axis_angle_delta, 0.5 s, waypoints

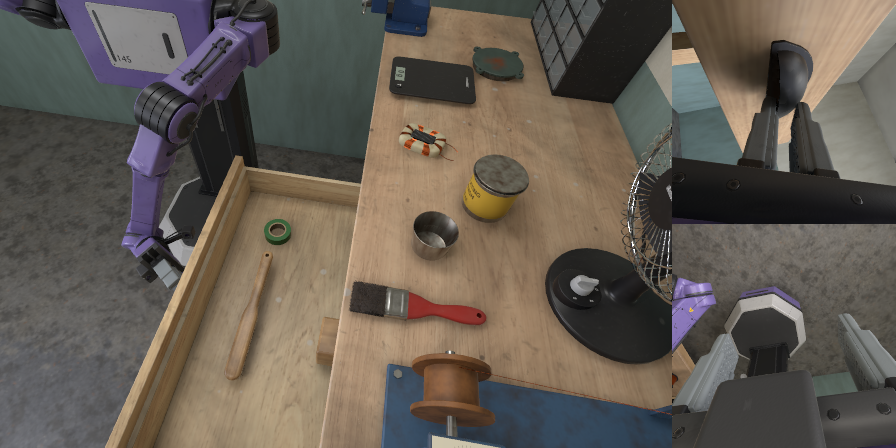R 481 -200 1028, 0 0 -100, 0 -100 0, 94. L 574 191 757, 61 73 30, 0 -37 93, 16. Camera 886 530 1476, -59 -5 -81, -15 99 5

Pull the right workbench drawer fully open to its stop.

right position: -0.1 0.0 0.0; rotation: -0.07 -0.99 -0.16 0.1
left position: -0.1 -3.0 0.1; rotation: -0.23 0.07 -0.97 0.7; gripper: 0.0
